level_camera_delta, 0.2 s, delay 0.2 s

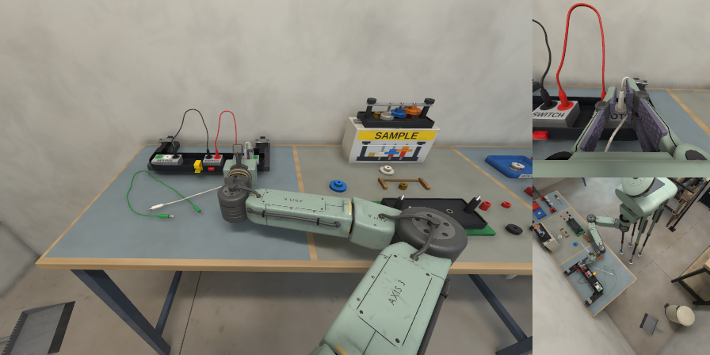R -67 359 593, 1 7 100, 100 -3 -1, 15. Base. Head 0 38. Camera 442, 0 61 79, 100 0 0

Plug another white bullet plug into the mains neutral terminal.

R500499491
